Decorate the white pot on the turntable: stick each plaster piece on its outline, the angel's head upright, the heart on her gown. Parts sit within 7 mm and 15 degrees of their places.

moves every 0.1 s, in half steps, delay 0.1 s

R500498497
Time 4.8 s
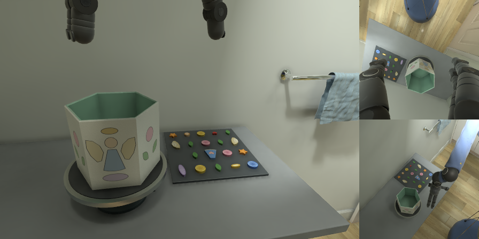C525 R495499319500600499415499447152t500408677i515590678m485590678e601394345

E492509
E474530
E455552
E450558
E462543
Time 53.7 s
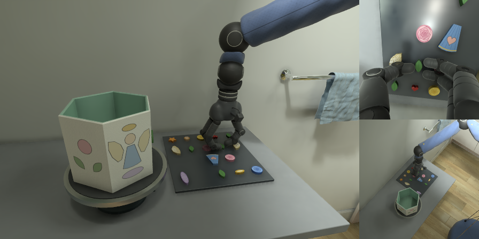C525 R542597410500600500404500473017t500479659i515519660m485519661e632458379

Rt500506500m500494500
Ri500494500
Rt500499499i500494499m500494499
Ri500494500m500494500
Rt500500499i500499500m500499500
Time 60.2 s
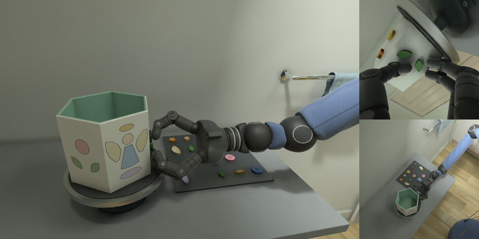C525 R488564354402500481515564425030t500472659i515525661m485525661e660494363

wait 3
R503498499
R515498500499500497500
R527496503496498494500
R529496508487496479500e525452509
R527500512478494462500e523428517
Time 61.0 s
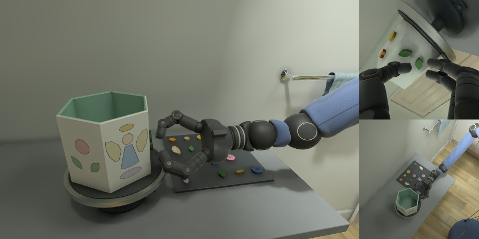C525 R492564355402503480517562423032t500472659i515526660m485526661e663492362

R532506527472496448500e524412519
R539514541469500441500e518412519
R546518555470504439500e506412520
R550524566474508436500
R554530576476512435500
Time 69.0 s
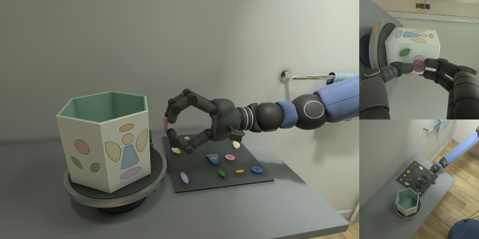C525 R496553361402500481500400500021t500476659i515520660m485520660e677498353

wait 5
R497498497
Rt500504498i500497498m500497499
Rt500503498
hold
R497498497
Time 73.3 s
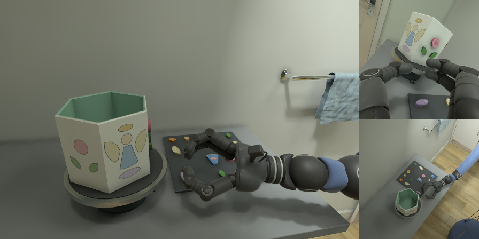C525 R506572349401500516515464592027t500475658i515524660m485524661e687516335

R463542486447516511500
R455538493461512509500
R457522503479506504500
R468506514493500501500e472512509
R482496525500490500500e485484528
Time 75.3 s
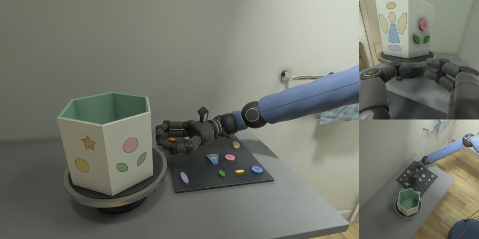C525 R492578383413500451451500587027t500474660i515524660m485523660e645509360

R568444491500498500500
R554450487500492500500
R534464487500490500500
R519480491
R507490494
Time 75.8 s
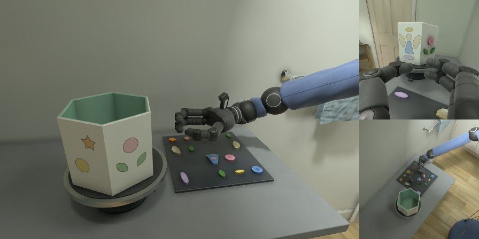C525 R506566381415500448448500585026t500474659i515524660m485523660e660500360

hold
hold
R499496497500498500500
hold
hold
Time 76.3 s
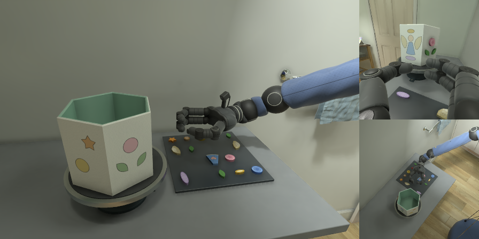C525 R507565381415500447447500585026t500474659i515524660m485523660e661499360

R500502496508500501500t500495500i500505500m500505500
R501506494519498502500t500489500i500511500m500511500
R500510491537494501500e483448529
R498510486552488501500m500507500e477426538
R496506481563482502500e478424536
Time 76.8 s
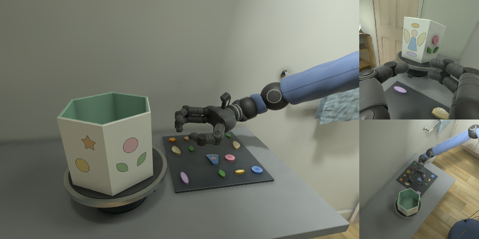C525 R507568380417509446445484582046t500465659i515533661m485533661e660494363

R498504475565478501500e483434528
R502498475565474501500e482438525
R505494474565468500500e474428528
R505494474564464500500e461416533
R502494475562462499500e455410533
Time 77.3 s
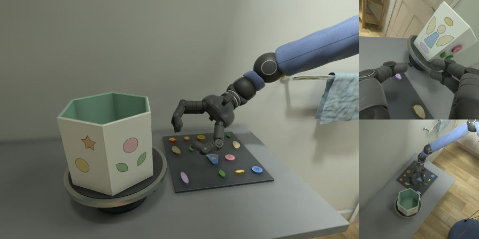C525 R507570374428540443432443546049t500463659i515535661m485535661e656476370

R503494477559460500500e452410529
R505496478559456500500
R506498481557454499500
R505500483554452497500
R505504483552450497500
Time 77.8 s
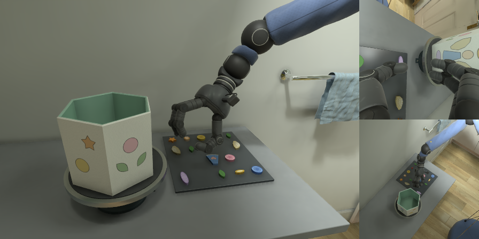C525 R509570369448568448427433485049t500463659i515535661m485535661e646453377

R502506486550448496500e421426515
R501510487548446495500
R498512490546446494500e426460509
R495518491544444493500e425478506
R493520490543444493500e424494504
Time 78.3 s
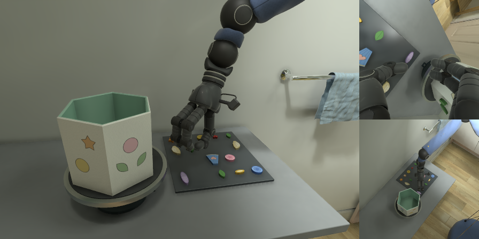C525 R511574367472589464447454428049t500463659i515535661m485535661e628437380

R486522492542442490500e407486503
R484530491541442487500e395484500
R478532490539442487500e400506498
R476534489534446487500
R481532489527456488500
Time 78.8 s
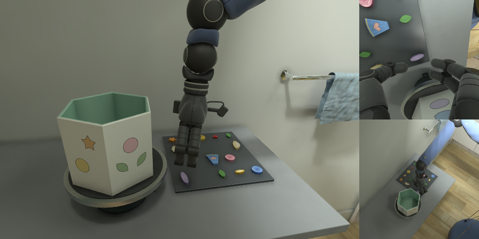C525 R508583367493599489491488401049t500463659i515535661m485535661e606433380

R482522492519470491500e435514493
R491518491511484494500e470532498
R496512494e497538501
hold
R499500497
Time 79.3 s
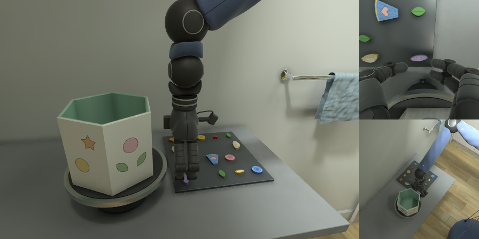C525 R506588366499600500510500401049t500463659i515535661m485535661e594438379

hold
hold
hold
hold
hold
hold
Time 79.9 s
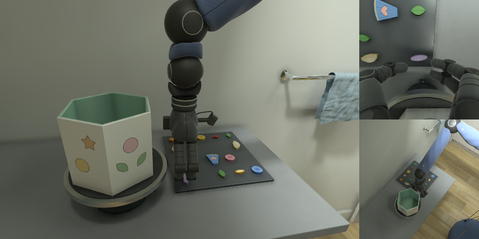C525 R505588366499600500510500401049t500463659i515535661m485535661e594439379

R501518498
R501538498499500497500
R501542498
R499530497
R501514498e513536501
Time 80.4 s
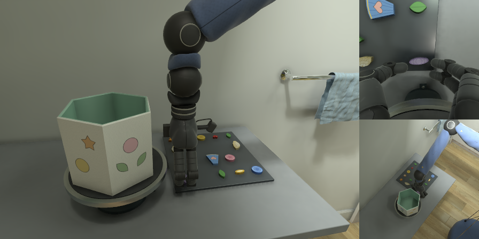C525 R505595366501600499510499401049t500463659i515535661m485535661e592444379

R502504496e521540503
hold
hold
hold
hold
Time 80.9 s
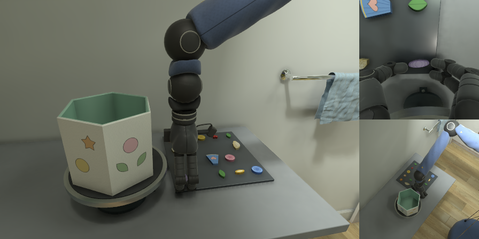C525 R506597366500600500510500401049t500463659i515535661m485535661e594449379

Rt500504500i500496500m500496500
Rt500505500i500495500m500495500
hold
Ri500495500m500495500
Rt500503499i500499499m500499499
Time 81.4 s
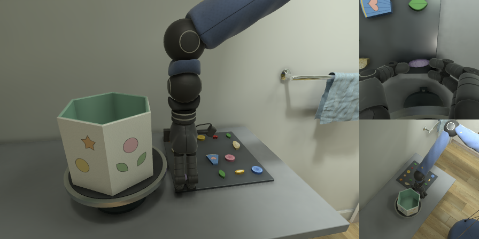C525 R506597366500600500510500401041t500467659i515531660m485531661e594449379

Rt500505498i500498498m500499498
Rt500506497i500497498m500498498
R499496497t500506498
R499494497i500494498
R499490497
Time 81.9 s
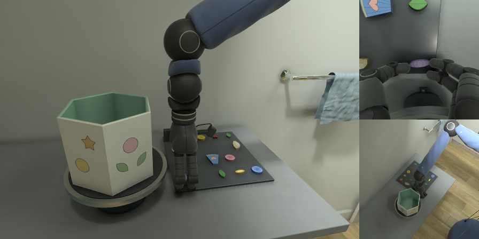C525 R506597366500600500510500401038t500469658i515532660m485527659e594449379

R499484497m500499500
R501474498499500502500i500493498
R503466499496500505500
R507460499483500514500
R511456496468500527500e614500509
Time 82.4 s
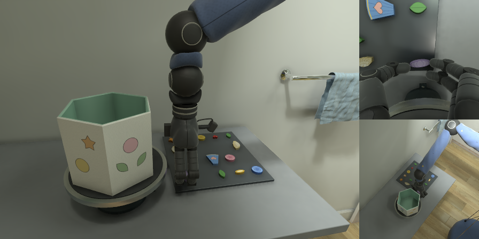C525 R506593366499600498510499401037t500469659i515532661m485526658e597447380

R513454490459502539500e648508502
R506450485455504548500e655528496
R500452480457504553500e654552487
R492452479459506558500e651564475
R486456478464508563500e639578468
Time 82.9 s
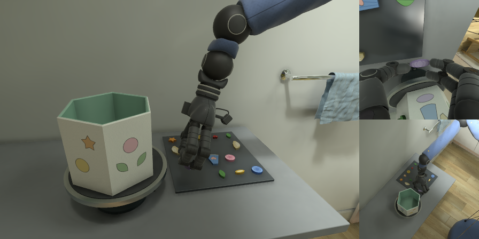C525 R507580363466588467514470406037t500469659i515532661m485526658e631450379

R484460482469512565500e624588461
R485472485476514564500e609594456
R486478492484518561500
R489488495491520560500
R491494500496520557500
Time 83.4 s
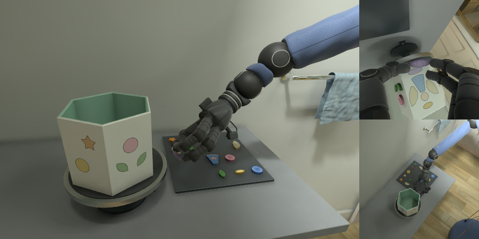C525 R502571359425549456525459412037t500469659i515532661m485526658e660470370

R493500501502522555500
R494502499509526554500
R495504496513526550500
R497504497513522541500
R495504496509516528500e496556479
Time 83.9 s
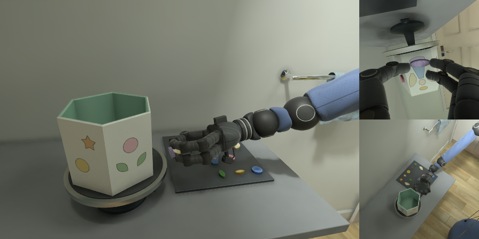C525 R500570360404511473524475406037t500469659i515532661m485526658e670492360

R491502496
R489498495502504505500
R493496497
hold
hold
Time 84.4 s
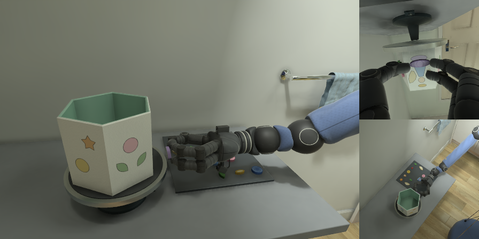C525 R498570360402500480520482404037t500469659i515532661m485526658e669499357

R483498495
R466498494
R459498493497502501500
R466498494
R477498492500500500500
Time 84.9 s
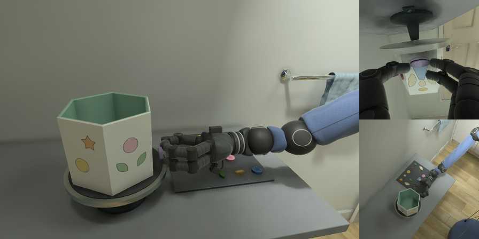C525 R492570359402499480519482404037t500469659i515532661m485526658e665502358

R484496493
R491496496t500505499i500492497
R493496497
hold
hold
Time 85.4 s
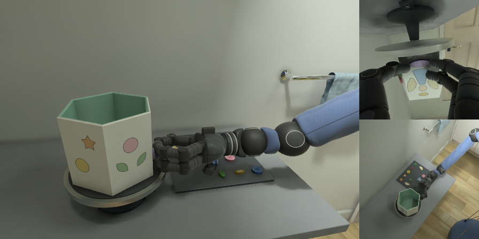C525 R489570358402499480519481404037t500469659i515532661m485526658e662503358

hold
Rt500502499i500496499
Rt500500499i500499500
Rt500498500i500502500m500502500
Rt500497500i500503500m500503500
R499498497t500496500i500504500m500505500
Ri500501500m500505501
Rm500504501
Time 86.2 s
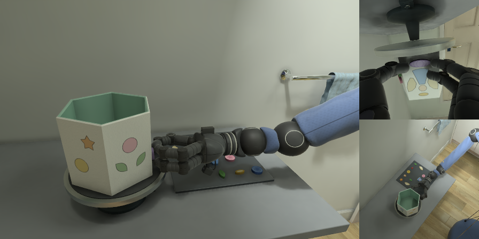C525 R488570358402499480519481404043t500466659i515534661m485529659e662503358

hold
R507498499501500498500i500499499
R519498502503500497500m500501501
R527496508516496489500
R526498509530492476500
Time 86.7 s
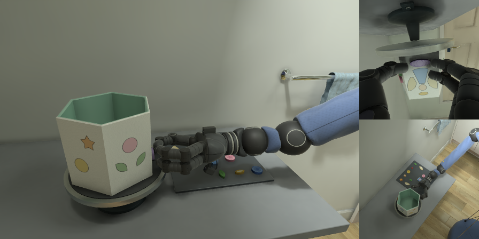C525 R490570359402501481519482403046t500465659i515534660m485533660e664502358

R529498519543486467500
R546506535552482462500e529414519
R566510553555476459500e540434504
R585514564554474456500e533438504
R592514574552472457500e516426514
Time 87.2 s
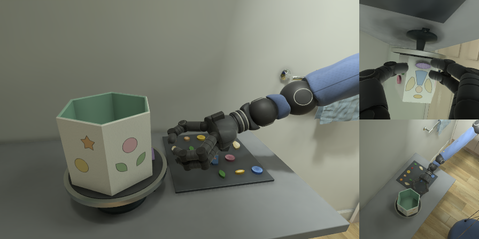C525 R501573367409535476530513405046t500465659i515534660m485533660e671484362

R593516576548470460500e499416522
R593518576546468461500
R592518578543468462500
R594516579541466461500
R594516579540464459500e463436525
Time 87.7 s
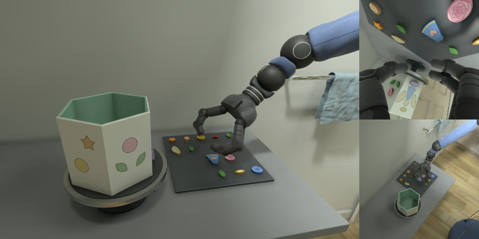C525 R526579387433572479560534428046t500465659i515534660m485533660e674465366

R589516576539460456500e445438530
R581514573536458453500e432442531
R573512563534456452500e416448537
R557510549531454450500
R537506534526458452500
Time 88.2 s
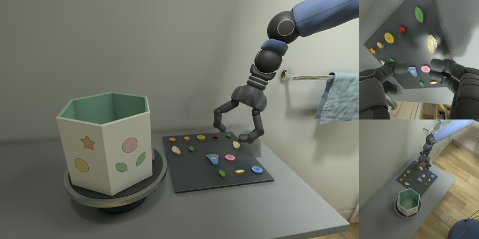C525 R550585406470595489591525466046t500465659i515534660m485533660e662450372

R518504519520466461500
R506504507513476471500
R500506500
R497506497
hold
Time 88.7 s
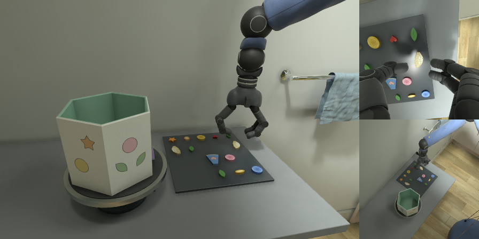C525 R556587412499600500600501494046t500465659i515534660m485533660e643444378

hold
hold
hold
R499502497t500502500i500497500m500496500
R499508497t500510500i500490500m500495500
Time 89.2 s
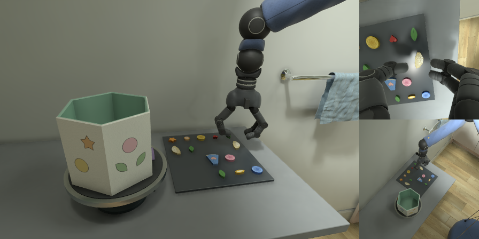C525 R556588412500600500600500494046t500465659i515534660m485533660e642444378

R499510497t500510500m500495500
R499510497t500505500i500495500m500495500
R499510497t500502500i500497500m500495500
R499510497t500501500m500496500
R499510497503500499500t500497500i500499500m500499500
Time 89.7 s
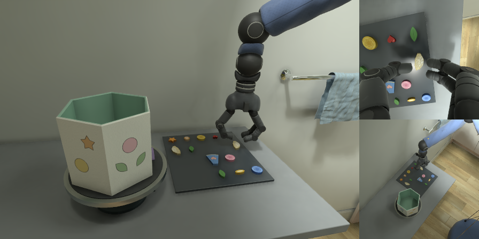C525 R556591412500600500600500493029t500474659i515525660m485526660e641446378

R499510497t500500499i500498500m500498499
R499508497t500501500i500499500m500499500
R499508497t500502500m500498500
R500508496t500504499i500498499m500497499
R502508496t500501500i500501500m500500501
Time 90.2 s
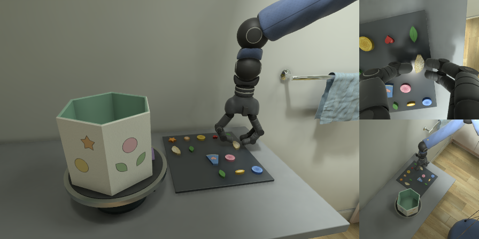C525 R556595412500600501600500493026t500474659i515523660m485523660e640448378

R501508498m500501500
R501508498
R499504497
hold
hold
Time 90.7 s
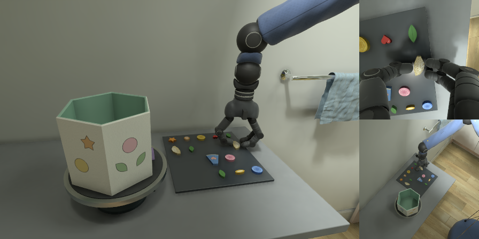C525 R556597412500600501600500493025t500475659i515523660m485523660e639449378

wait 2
Rt500504500i500496500m500496500
Rt500505500m500495500
Ri500496500
Rt500503500i500496500m500495500
Rt500503500i500496500m500495500
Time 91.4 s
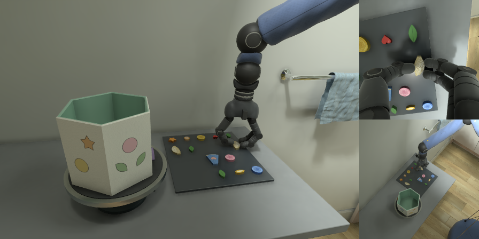C525 R556597412500600501600500493017t500480659i515520660m485519660e639449378

Rt500499500i500499500m500500499
Rt500501498i500498499m500499499
Rt500503497i500497498m500498498
Rt500502498i500498498
R499496497t500503499i500497499m500497499
R499494497
R499488497
R499482497
R501474498499502502500
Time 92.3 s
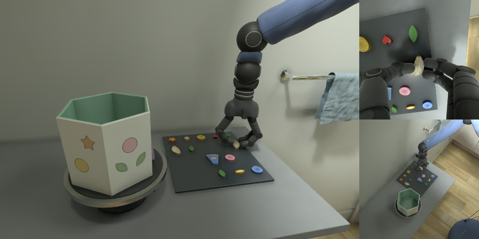C525 R556596412500600501600500493016t500479659i515519660m485518660e640449378

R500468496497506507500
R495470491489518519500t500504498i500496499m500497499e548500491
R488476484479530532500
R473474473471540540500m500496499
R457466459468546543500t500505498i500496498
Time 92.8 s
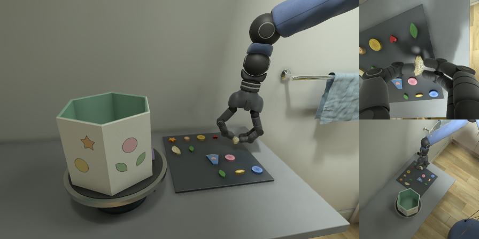C525 R554590410484598492596514477016t500479659i515519661m485518660e650448376

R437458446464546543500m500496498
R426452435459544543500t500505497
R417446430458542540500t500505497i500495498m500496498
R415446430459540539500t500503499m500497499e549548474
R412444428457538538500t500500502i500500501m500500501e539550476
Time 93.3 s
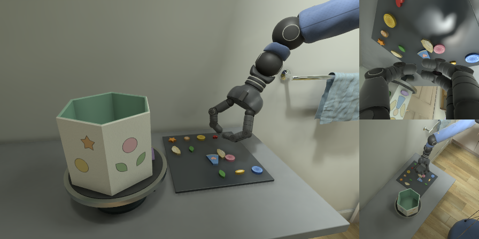C525 R535578395445580476571529435007t500484656i515514659m485514658e669459369

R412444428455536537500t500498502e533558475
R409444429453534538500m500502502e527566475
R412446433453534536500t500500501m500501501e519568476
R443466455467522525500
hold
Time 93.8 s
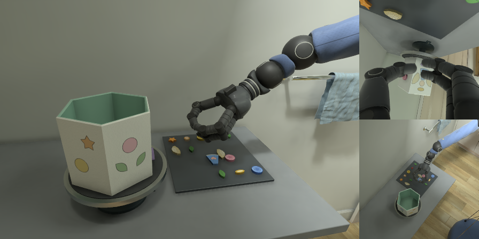C525 R512564377418549472540514409008t500484658i515515660m485514660e676472363

R497496497
R499498497500500500500t500498500i500502500m500502500
R504500502506496496500t500492500i500507500m500508500
R510504507514492493500
R520516515525482487500t500495500
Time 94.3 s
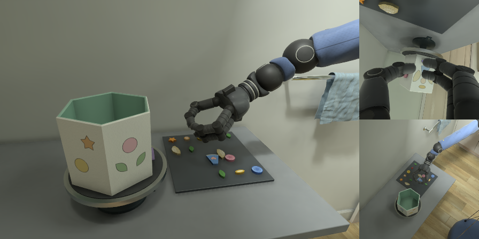C525 R512564378417549471540514409016t500479659i515518660m485519660e677474362

R530526526538474479500
R537534536545464476500
R545538537549458474500
R548540539551454470500
R550538540549452469500e438442532
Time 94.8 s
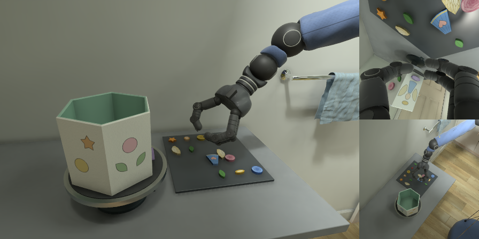C525 R521573386436572472567534434023t500476659i515521660m485522660e670465368

R547534538545450467500
R543532536543448467500
R538528532541446468500
R534524528539446467500
R528518521535446465500
